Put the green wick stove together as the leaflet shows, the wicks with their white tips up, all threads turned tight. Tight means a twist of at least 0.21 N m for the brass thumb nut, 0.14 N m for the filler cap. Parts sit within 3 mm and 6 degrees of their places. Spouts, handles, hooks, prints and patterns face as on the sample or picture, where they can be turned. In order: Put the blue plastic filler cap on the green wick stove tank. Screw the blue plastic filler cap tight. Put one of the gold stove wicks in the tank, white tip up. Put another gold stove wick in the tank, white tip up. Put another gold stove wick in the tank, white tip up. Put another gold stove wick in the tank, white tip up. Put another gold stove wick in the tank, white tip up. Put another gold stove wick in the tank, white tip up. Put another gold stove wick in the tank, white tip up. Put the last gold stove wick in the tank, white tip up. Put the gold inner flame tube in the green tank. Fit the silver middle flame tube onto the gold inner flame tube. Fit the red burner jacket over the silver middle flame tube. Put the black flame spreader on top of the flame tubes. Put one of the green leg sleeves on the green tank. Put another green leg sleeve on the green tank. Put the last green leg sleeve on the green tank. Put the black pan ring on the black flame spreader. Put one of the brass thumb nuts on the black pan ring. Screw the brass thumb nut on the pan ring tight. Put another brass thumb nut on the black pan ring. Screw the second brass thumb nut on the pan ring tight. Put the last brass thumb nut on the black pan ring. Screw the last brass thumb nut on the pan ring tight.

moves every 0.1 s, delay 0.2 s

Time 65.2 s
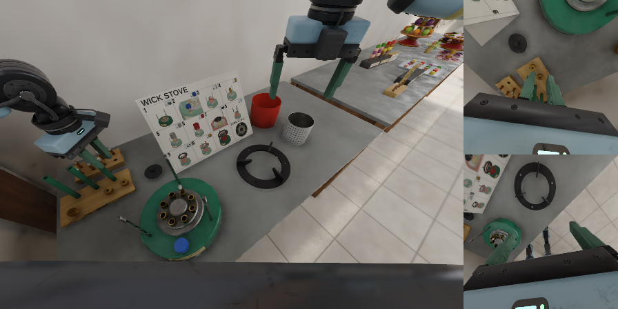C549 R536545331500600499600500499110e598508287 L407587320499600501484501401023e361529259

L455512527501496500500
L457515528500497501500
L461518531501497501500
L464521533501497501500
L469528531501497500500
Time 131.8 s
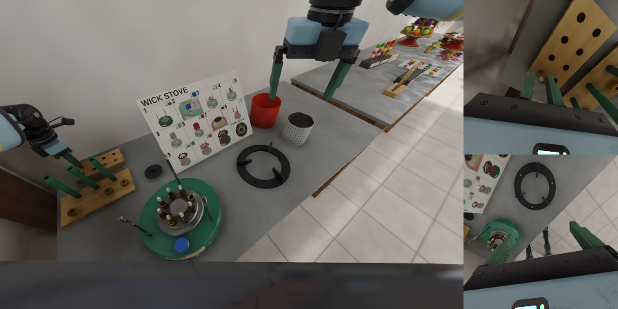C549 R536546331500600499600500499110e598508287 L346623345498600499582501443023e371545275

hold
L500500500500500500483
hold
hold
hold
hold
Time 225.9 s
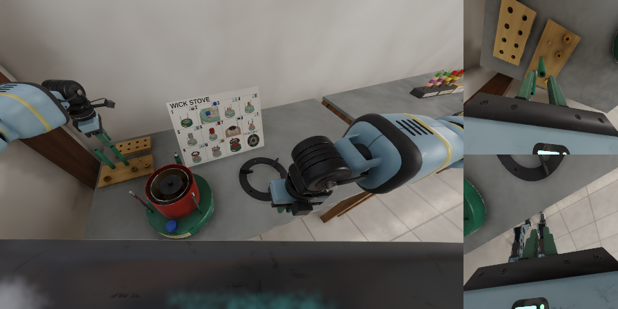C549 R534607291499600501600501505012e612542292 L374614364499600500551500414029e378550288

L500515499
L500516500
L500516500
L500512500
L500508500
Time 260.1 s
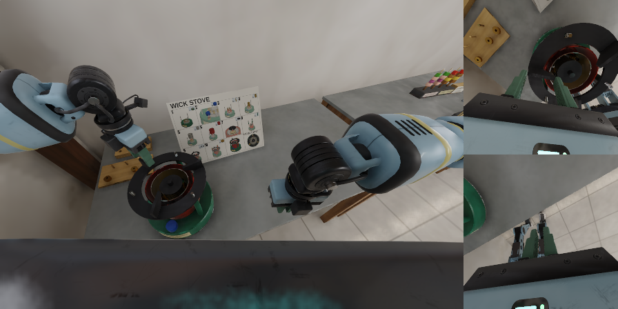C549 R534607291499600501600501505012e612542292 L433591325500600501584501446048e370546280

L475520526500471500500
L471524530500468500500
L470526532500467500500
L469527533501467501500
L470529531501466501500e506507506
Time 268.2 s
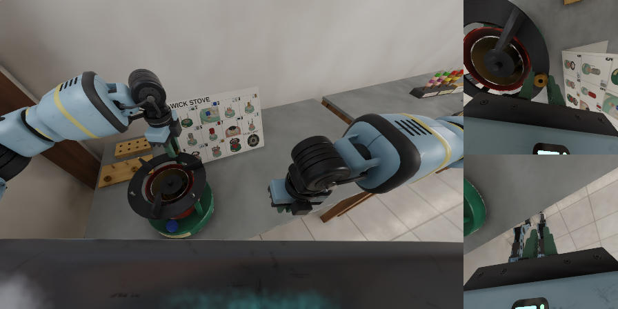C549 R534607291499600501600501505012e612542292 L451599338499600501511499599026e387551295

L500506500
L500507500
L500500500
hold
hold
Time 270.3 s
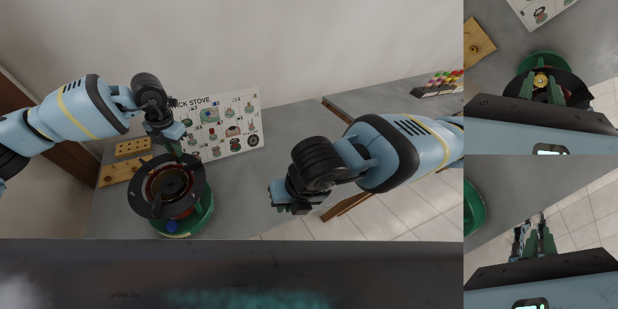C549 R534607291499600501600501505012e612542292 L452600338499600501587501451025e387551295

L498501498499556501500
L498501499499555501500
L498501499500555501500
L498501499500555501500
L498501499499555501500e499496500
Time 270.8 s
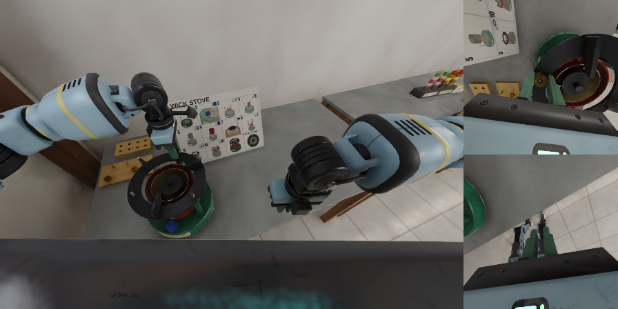C549 R534607291499600501600501505012e612542292 L452600338500600501501501400025e387550295

L498501499500555501500
L498501500500555501500
L498501500499555501500
L498501500500555501500
L498501500500555501500
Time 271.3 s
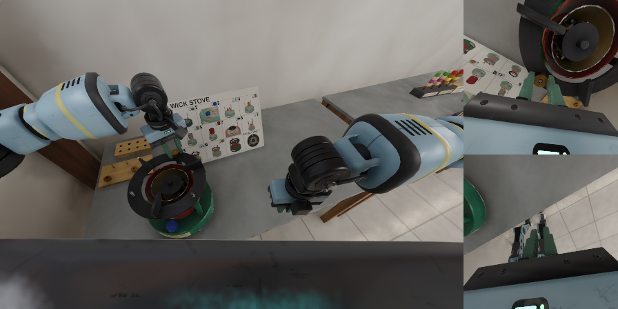C549 R534607291499600501600501505012e612542292 L452600337500600501414500448025e387548295

L498501500500555501500e500496500
L498501500500554501500
L498501501500551501500
L499501500500532501500
L499501500500511501500
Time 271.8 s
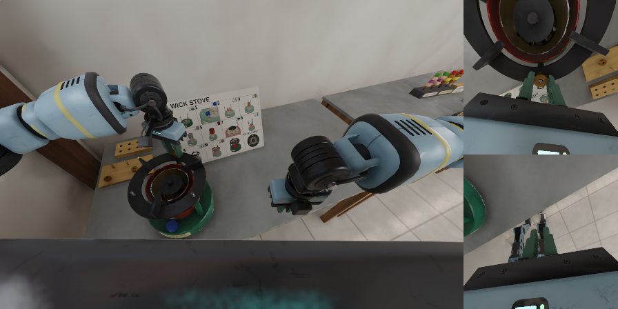C549 R534607291499600501600501505012e612542292 L452600337500600501412499547025e387548295

hold
hold
L499500500500497501510
L499500500500492501500
L500500500500474500500
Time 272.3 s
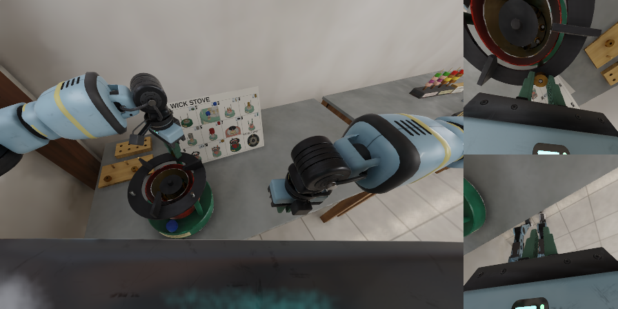C549 R534607291499600501600501505012e612542292 L452600337499600501422499562026e387548295

L501500500500455500500
L501500500500447500500e500499500
L501500500500446500500
L500499500500445500500
L500500500500445500500
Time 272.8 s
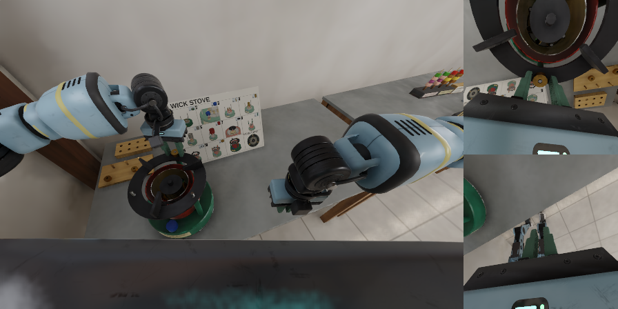C549 R534607291499600501600501505012e612542292 L452601337499600501400499499035e387548295

L500500500501445500500
L500500500501445500500
L500500500500445500500e499499500
L500500500500445500500
L500500500500445500500
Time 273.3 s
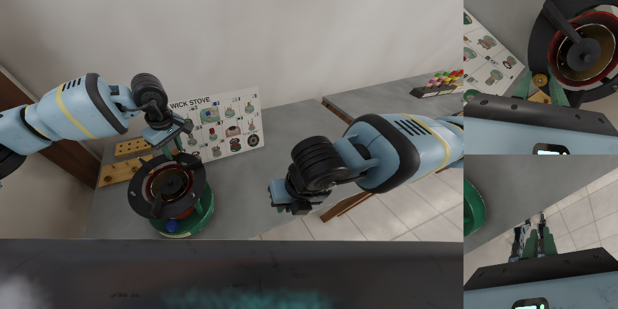C549 R534607291499600501600501505012e612542292 L452600337499600501450500413035e387549295

L500500500500445500500
L500501500501445500500
R500500500 L500500500501445500500
L500500500500445500500
L500500500500445500500e500499499
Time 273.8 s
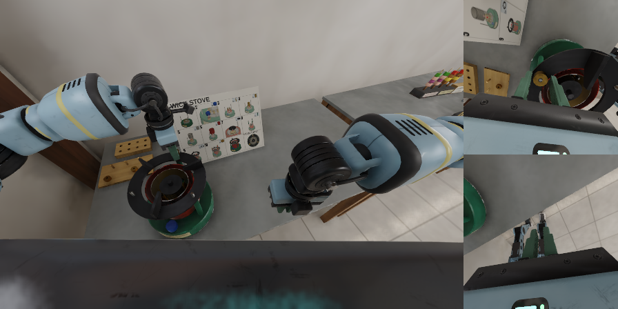C549 R534607291499600501600501505012e612542292 L452600337499600501550502413035e387550295

L500500500501445500500
L500500500501445500500
L500502499500445500500
L500499500500445499500
L500499500500445499500
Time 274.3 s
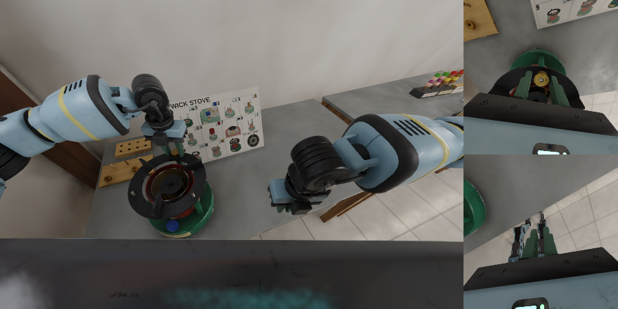C549 R534607291499600501600501505012e612542292 L452601337499600501600501499035e387551295

L500500500500445500500
L500500500500445500500e501499501
L500500500500445500500
L500500500500445500500
L500501500500449500500
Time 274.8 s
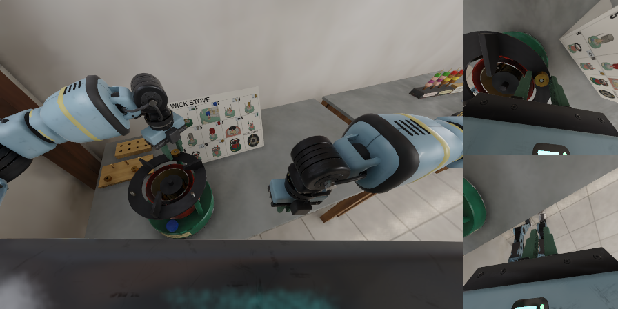C549 R534607291499600501600501505012e612542292 L452601338499600501551499586035e387552295

L500500500500468500500
hold
L500500500
L500500500500500500500
hold
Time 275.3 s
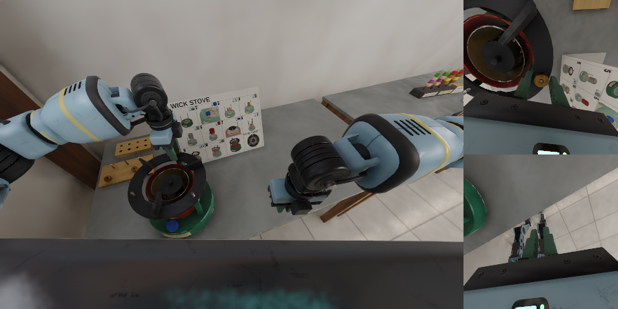C549 R534607291499600501600501505012e612542292 L452601337499600501494499600035e387553295

hold
L500500501500502500484
L500501501500508500500
L500501500500527500500
L500501499500545500500
L500501499500553500500
L500501499500555501500e500495501
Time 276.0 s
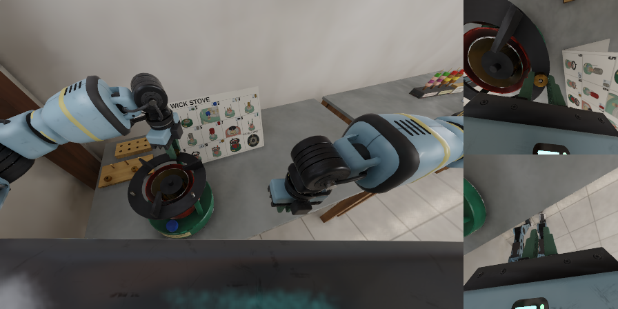C549 R534607291499600501600501505012e612542292 L452601338499600501522499597026e387553295

L500501499499555501490
L500500499499556501500
L500500499499555500500
L499500499499555500500
L499501499500555500500
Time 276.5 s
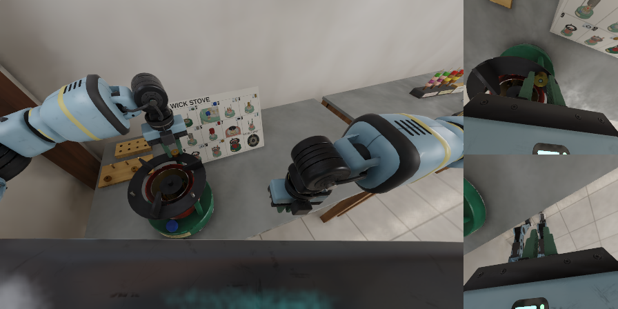C549 R534607291499600501600501505012e612542292 L452600338499600501595501530026e387551295

L499501499500556500500e499495500
L499501499500555501500
L499501499500554501500
L499501499499555501500
L499501499500555501500
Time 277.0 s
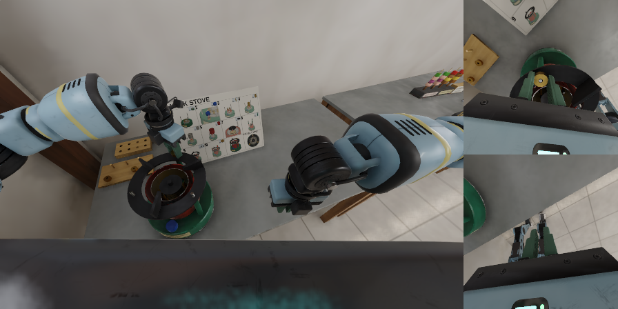C549 R534607291499600501600501505012e612542292 L452600338499600501575501434025e387550295

L499501499500555501500
L499501499499556501500
L499500499499555501500e500496500
L499500499500554500500
L499500499500555500500
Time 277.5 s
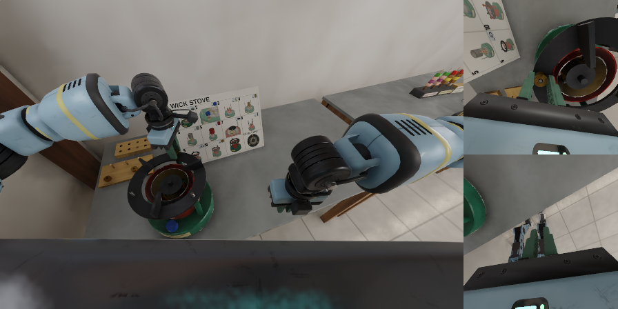C549 R534607291499600501600501505012e612542292 L452601338499600501480501402025e387550295

L499500499499555501500
L499500500499555501500
L499500500500555501500e500496501
L499500500500555501500
L499500500500555501500
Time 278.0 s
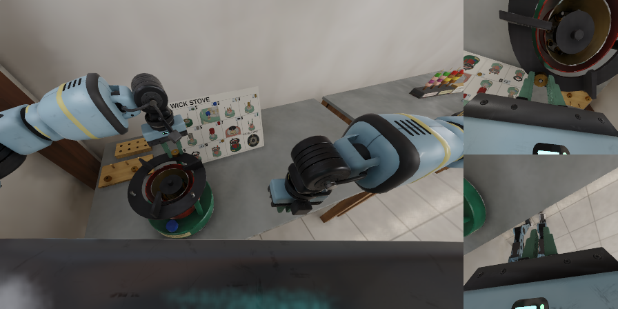C549 R534607291499600501600501505012e612542292 L452601338499600501406500467025e387549295

L499500500500555501500
L499500500500551501500
L499500500500532501500
L500500500500512501500
hold
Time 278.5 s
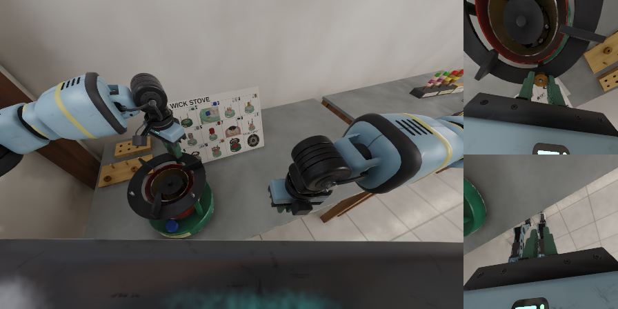C549 R534607291499600501600501505012e612542292 L452600337499600501419499559025e387548295

hold
L499500499500497500510
L499500499500492500500
L500500500500474500500e500497500
L501500500500455500500
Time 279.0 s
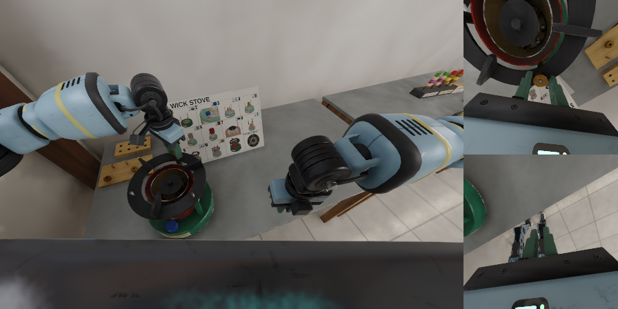C549 R534607291499600501600501505012e612542292 L451600337499600501420499560035e387548295

L500500500500446500500
L500501500500445500500
L500500500500445500500
L500500500500445500500
L500500500500446500500
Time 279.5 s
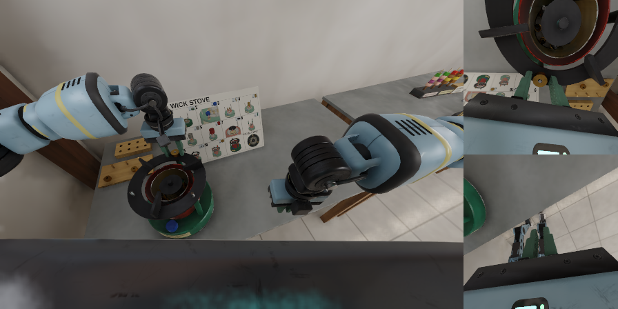C549 R534607291499600501600501505012e612542292 L452601337499600501403499478035e387548295

L500500500500445500500e500499500
L500500500501445500500
L500500500501445500500
L500501500500445500500
L500500500500445500500
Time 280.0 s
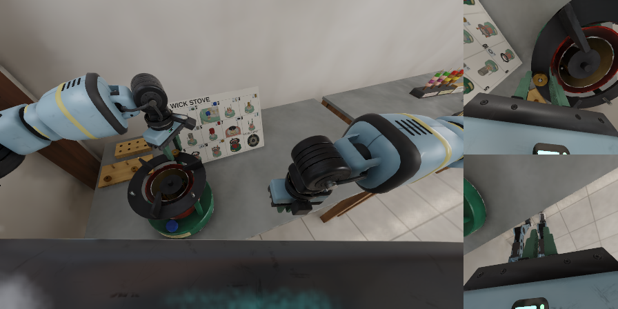C549 R534607291499600501600501505012e612542292 L452601337499600501470501405035e387549295

L500500500500445500500
L500500500500445500500e500499500
L500500500500445500500
L500500500501445500500
L500500500501445500500
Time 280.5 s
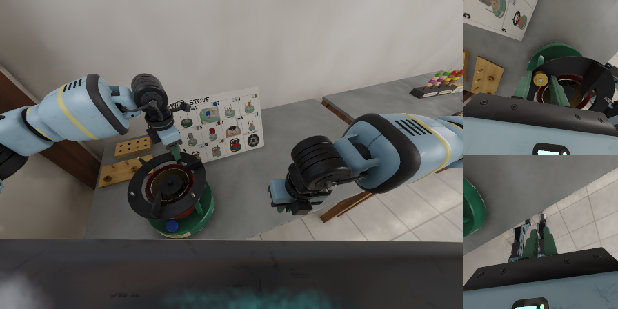C549 R534607291499600501600501505012e612542292 L452601337499600501567501425035e387550295

L500500500500445500500
L500500500500445500500
L500500500500445500500
L500500500500445500500e500499500
L500500500500445500500
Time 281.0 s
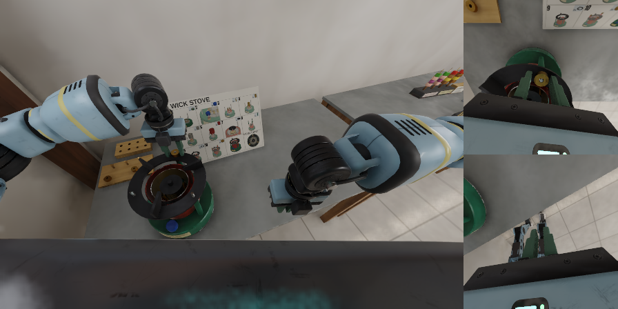C549 R534607291499600501600501505012e612542292 L452601337499600501598501520035e387551295

L500500500501445500500
L500500500501445500500
L500500500500445500500
L500500500500449500500
L500500500500469500500
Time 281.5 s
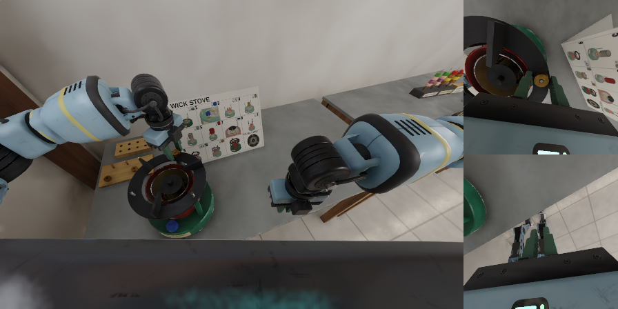C549 R534607291499600501600501505012e612542292 L452601337499600501533499595035e387552295

L500500500500489500500
hold
hold
L500500500500503500484
L500500500500508500500
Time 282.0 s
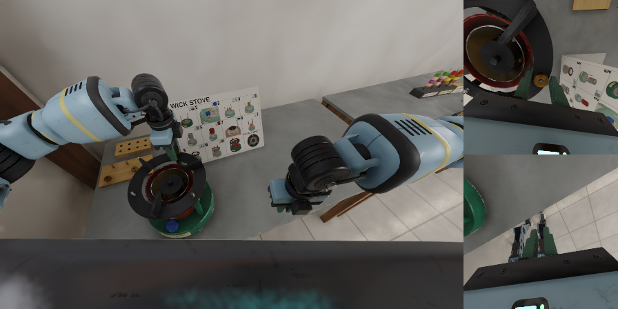C549 R534607291499600501600501505012e612542292 L452601337499600501494499600035e388553295

L500500500500526500500
L500500499500545500500e499495500
L500500499499554500500
L500500499499555500500
L499500499500555500490
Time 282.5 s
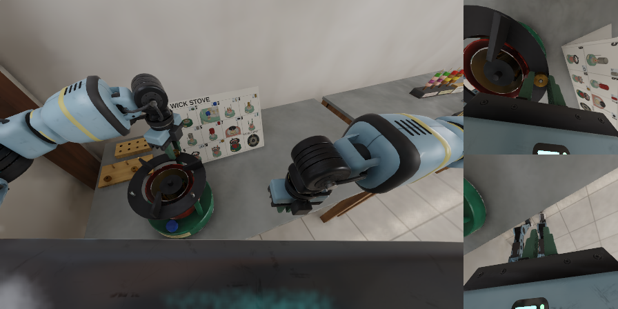C549 R534607291499600501600501505012e612542292 L452601338499600501541499591026e387552295

L499500499500555500500
L499500499500556501500
L499500499500555501500e500495500
L499500499499555500500
L499500499499555501500
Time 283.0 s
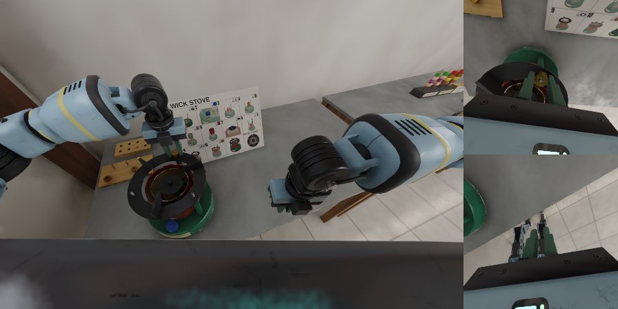C549 R534607291499600501600501505012e612542292 L452601338499600502599501510026e387552295

L499500499500554501500
L499500499500555500500
L499500499499555501500
L499500499500555501500e500495501
L499500499500555500500
